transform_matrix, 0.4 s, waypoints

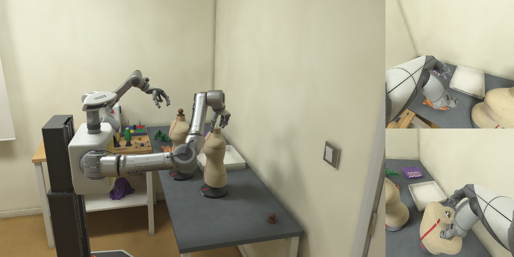R 674 76 390, -19 20 -96, 74 68 0, 77, tips 11 4 134, 26 97 135, 7 98 135, -11 43 71. L 405 495 405, 39 -41 -82, -72 -69 1, 59, tips 12 -13 134, 25 -89 136, 7 -88 135, -11 -43 71. Base. Camera 362 -1572 985, 10 93 -34, 99 -11 0
right matrix: -0.651 0.735 -0.188 0.674 0.708 0.678 0.199 0.076 0.274 -0.003 -0.962 0.390; gripper: 0.077; thumb: 0.011 0.004 0.134; index: 0.026 0.097 0.135; middle: 0.007 0.098 0.135; ring: -0.011 0.043 0.071
left matrix: 0.574 -0.720 0.389 0.405 -0.592 -0.693 -0.411 0.495 0.565 0.006 -0.825 0.405; gripper: 0.059; thumb: 0.012 -0.013 0.134; index: 0.025 -0.089 0.136; middle: 0.007 -0.088 0.135; ring: -0.011 -0.043 0.071
base: 0.000 0.000 0.000

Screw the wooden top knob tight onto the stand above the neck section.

right matrix: -0.628 0.755 -0.187 0.681 0.725 0.655 0.213 0.048 0.283 -0.002 -0.959 0.460; gripper: 0.078
left matrix: 0.574 -0.720 0.390 0.404 -0.593 -0.693 -0.410 0.495 0.566 0.004 -0.825 0.405
